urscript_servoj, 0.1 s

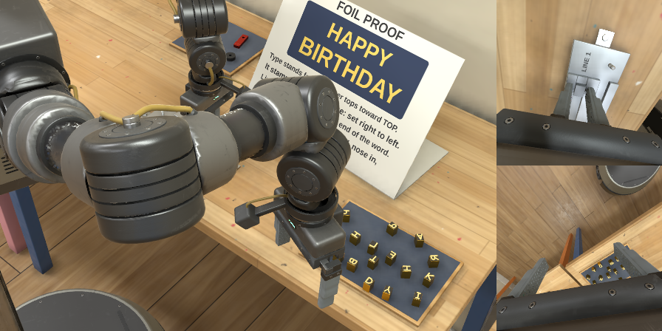R joints -4 120 0 123 -69 23 128, 340 -526 238, 0 0 -100, 0 100 0, 110. L joints 96 -5 -114 102 -65 1 -51, 422 -12 38, 0 0 -100, -91 -41 0, 23. Torso joints 768. Base. Camera -10 -1035 1055, 32 63 -71, 89 -45 1
servoj([-0.0615, 2.0981, -0.0063, 2.1402, -1.2075, 0.3973, 2.2289]) # right
rq_move(0) # right
servoj([1.6787, -0.0833, -1.9891, 1.7718, -1.1311, 0.0260, -0.8858]) # left
rq_move(202) # left
set_torso([0.768])
set_base([0.000, 0.000, 0.0000])

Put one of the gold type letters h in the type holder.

servoj([-0.0590, 2.0975, -0.0075, 2.1416, -1.2081, 0.3970, 2.2292]) # right
servoj([1.7071, -0.0764, -1.9677, 1.7916, -1.1445, 0.0491, -0.8726]) # left
set_base([0.000, 0.000, -0.0001])
